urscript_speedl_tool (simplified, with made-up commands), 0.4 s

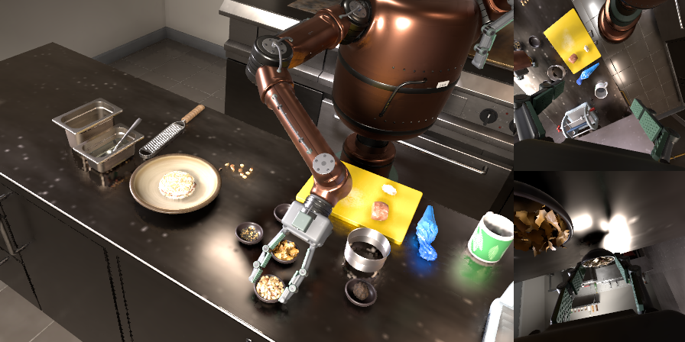R 97 795 591, -48 61 -63, 80 0 -60, 67. L 569 387 883, 0 100 0, 97 0 23, 138. Camera 835, 5 63 77, 100 -8 0

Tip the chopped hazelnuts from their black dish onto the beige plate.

right: speedl(in_tool([-0.077, -0.076, -0.093, 0.39, -0.01, 0.28]), a=5)
right: rq_move(154)
left: speedl(in_tool([0.000, 0.000, 0.000, 0.00, 0.00, 0.00]), a=5)
left: rq_move(0)
